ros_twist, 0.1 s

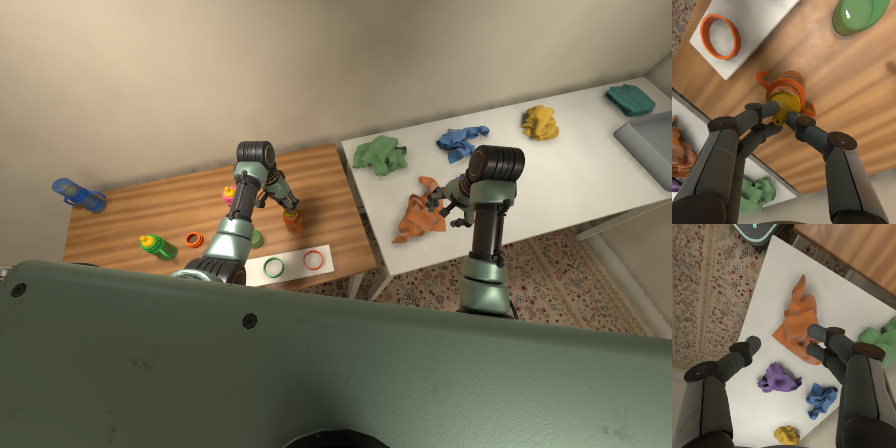R 468 -246 248, 7 2 -100, 64 77 6, 51, tips 0 -35 145, 12 33 146, -12 34 146. L 495 213 143, -4 -16 -99, 40 90 -16, 3, tips 0 10 145, 12 -13 147, -12 -9 146. Base. Camera 114 7 874, 42 5 -91, 12 -99 0

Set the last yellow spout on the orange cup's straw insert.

right_twist: {linear: {x: 0.000, y: 0.000, z: 0.000}, angular: {x: 0.00, y: 0.00, z: 0.00}}
right_gripper: {position: 0.052}
right_thumb: {thumb_x: 0.000, thumb_y: 0.000, thumb_z: 0.000}
right_index: {index_x: 0.000, index_y: 0.000, index_z: 0.000}
right_middle: {middle_x: 0.000, middle_y: 0.000, middle_z: 0.000}
left_twist: {linear: {x: 0.000, y: 0.000, z: 0.000}, angular: {x: 0.00, y: 0.00, z: 0.00}}
left_gripper: {position: 0.004}
left_thumb: {thumb_x: 0.000, thumb_y: 0.021, thumb_z: 0.000}
left_index: {index_x: 0.000, index_y: -0.020, index_z: 0.000}
left_middle: {middle_x: 0.000, middle_y: -0.030, middle_z: 0.000}
cmd_vel: {linear: {x: 0.000, y: 0.000}, angular: {z: 0.00}}
